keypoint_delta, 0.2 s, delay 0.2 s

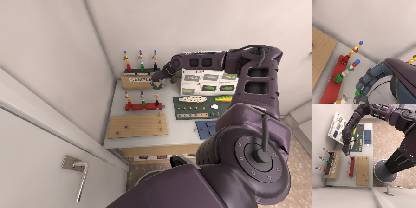R 6 476 459, 0 100 0, -96 0 27, 7, tips 12 29 104, 20 49 105, 5 48 105, -8 34 52, -18 33 47. Base. Head -34 54. Camera 670, 0 81 59, 100 0 0

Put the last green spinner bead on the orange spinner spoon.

R500513500493500502506500499t501504499i500497499m500499500r500500500l499500501 B500500500
